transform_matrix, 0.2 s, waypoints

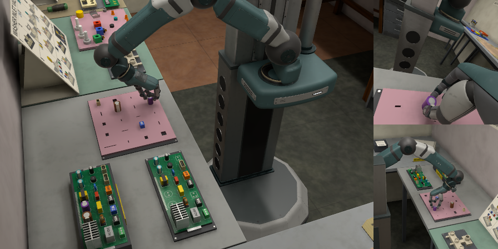R -57 -432 41, -22 11 -97, 50 87 -1, 8, tips 15 30 124, 15 62 125, 6 43 74. Base. Camera 1032 -665 909, -70 24 -67, 32 95 0
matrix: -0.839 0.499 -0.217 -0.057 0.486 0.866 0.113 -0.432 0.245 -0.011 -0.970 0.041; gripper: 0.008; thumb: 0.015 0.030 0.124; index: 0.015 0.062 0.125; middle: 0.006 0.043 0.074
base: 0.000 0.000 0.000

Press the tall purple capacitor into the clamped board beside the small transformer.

matrix: -0.839 0.500 -0.217 -0.057 0.487 0.866 0.113 -0.432 0.244 -0.011 -0.970 0.052; gripper: 0.000; thumb: 0.016 0.041 0.121; index: 0.018 0.052 0.123; middle: 0.006 0.043 0.071
